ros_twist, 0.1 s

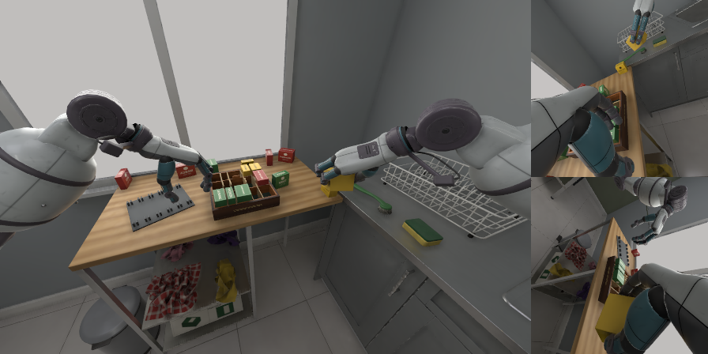R 672 -201 1140, 58 0 -81, 0 100 0, 66, tips 22 14 153, 30 99 155, 6 101 155. L 620 231 1124, 0 1 -100, -64 77 0, 66, tips 22 -15 153, 30 -101 155, 5 -101 154. Base. Head 2 32. Camera 221 3 1425, 85 3 -53, 3 -100 0

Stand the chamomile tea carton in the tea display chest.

right_twist: {linear: {x: 0.000, y: 0.000, z: 0.000}, angular: {x: 0.00, y: 0.00, z: 0.00}}
right_gripper: {position: 0.051}
right_thumb: {thumb_x: 0.000, thumb_y: 0.000, thumb_z: 0.000}
right_index: {index_x: 0.000, index_y: 0.000, index_z: 0.000}
right_middle: {middle_x: 0.000, middle_y: 0.000, middle_z: 0.000}
left_twist: {linear: {x: 0.000, y: 0.000, z: 0.000}, angular: {x: 0.00, y: 0.00, z: 0.00}}
left_gripper: {position: 0.066}
left_thumb: {thumb_x: 0.000, thumb_y: 0.000, thumb_z: 0.000}
left_index: {index_x: 0.000, index_y: 0.000, index_z: 0.000}
left_middle: {middle_x: 0.000, middle_y: 0.000, middle_z: 0.000}
cmd_vel: {linear: {x: 0.209, y: -0.158}, angular: {z: 0.32}}
head: {pan: 0.00, tilt: 0.00}
